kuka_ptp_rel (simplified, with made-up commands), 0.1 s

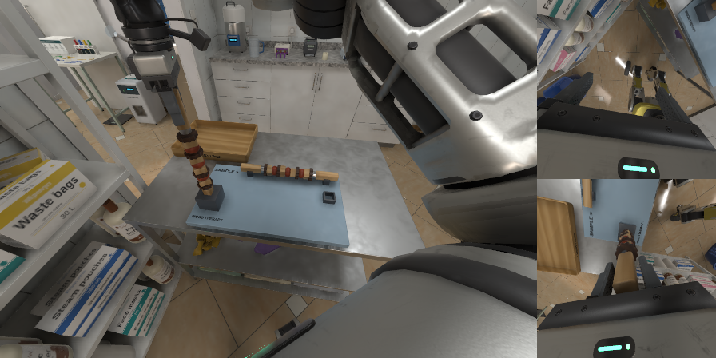R joints 119 0 -120 51 -49 88 144, 540 -24 355, 0 0 -100, -98 20 0, 43. L joints -6 124 35 120 133 -93 44, 299 271 421, 0 0 -100, 0 -100 0, 110. Torso joints 452. Head -26 47. Camera 112 -35 545, 62 -30 -73, -44 -90 0

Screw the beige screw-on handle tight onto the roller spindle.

R: PTP_REL {A1 -0.01, A2 0.00, A3 0.01, A4 -0.02, A5 0.00, A6 0.01, A7 0.12}
R: GRIP(47.7)
